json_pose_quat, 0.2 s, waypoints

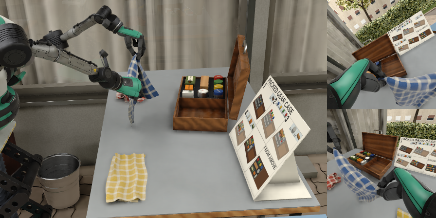R 557 68 1044, -4 60 -80, 99 11 3, 0, tips 14 37 125, 23 48 125, 7 48 126, -10 43 56, -22 42 51. L 586 264 1125, 17 -15 -98, -99 1 -17, 0, tips 14 -39 125, 25 -48 125, 6 -49 125, -10 -43 56, -22 -42 51. Base. Camera 621 -1340 1702, 4 89 -46, 100 -6 -3
{"right": {"position": [0.557, 0.068, 1.044], "rotation": [0.223, -0.629, -0.711, -0.222], "gripper": 0.000, "thumb": [0.014, 0.037, 0.125], "index": [0.023, 0.048, 0.125], "middle": [0.007, 0.048, 0.126], "ring": [-0.010, 0.043, 0.056], "little": [-0.022, 0.042, 0.051]}, "left": {"position": [0.586, 0.264, 1.125], "rotation": [0.009, -0.696, 0.709, -0.111], "gripper": 0.000, "thumb": [0.014, -0.039, 0.125], "index": [0.025, -0.048, 0.125], "middle": [0.006, -0.049, 0.125], "ring": [-0.010, -0.043, 0.056], "little": [-0.022, -0.042, 0.051]}, "base": [0.000, 0.000, 0.000]}

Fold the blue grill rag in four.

{"right": {"position": [0.566, 0.061, 1.058], "rotation": [0.175, -0.647, -0.714, -0.203], "thumb": [0.017, 0.057, 0.119], "index": [0.021, 0.040, 0.122], "middle": [0.006, 0.040, 0.122], "little": [-0.021, 0.042, 0.051]}, "left": {"position": [0.592, 0.266, 1.117], "rotation": [0.011, -0.708, 0.698, -0.109], "gripper": 0.001, "thumb": [0.017, -0.056, 0.119], "index": [0.022, -0.040, 0.122], "middle": [0.005, -0.042, 0.122], "ring": [-0.010, -0.044, 0.056], "little": [-0.021, -0.042, 0.051]}}
